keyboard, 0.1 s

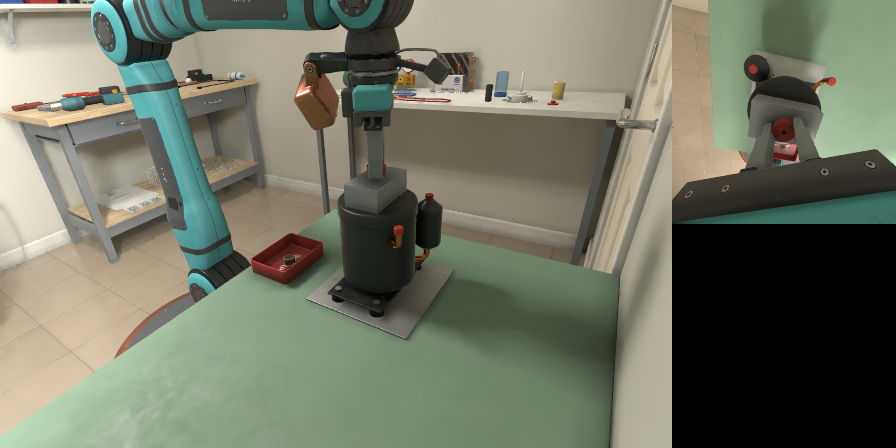R 48 190 544, 0 100 1, -18 1 -98, 27. Camera 407, -3 46 89, 100 7 0

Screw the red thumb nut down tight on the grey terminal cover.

> w1 q11 z10
